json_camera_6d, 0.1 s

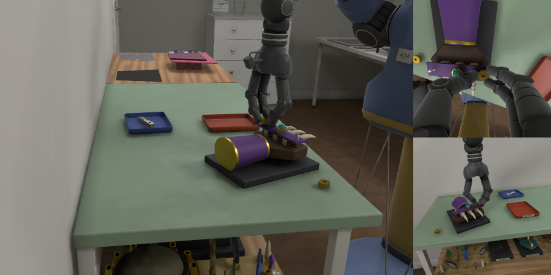R 153 -53 1039, -3 94 35, -52 -31 79, 13, tips 0 -19 176, 15 18 178, -15 15 177. Camera 1225, 3 -94 -34
{"arm": {"position": [0.153, -0.053, 1.039], "rotation": [-0.852, 0.155, -0.500, -0.523, -0.312, 0.793], "gripper": 0.013, "thumb": [0.000, -0.019, 0.176], "index": [0.015, 0.018, 0.178], "middle": [-0.015, 0.015, 0.177]}}

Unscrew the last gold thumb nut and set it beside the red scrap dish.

{"arm": {"position": [0.153, -0.054, 1.040], "rotation": [-0.544, 0.273, -0.793, -0.838, -0.214, 0.501], "gripper": 0.000, "thumb": [0.000, -0.011, 0.173], "index": [0.015, 0.010, 0.175], "middle": [-0.015, 0.010, 0.176]}}
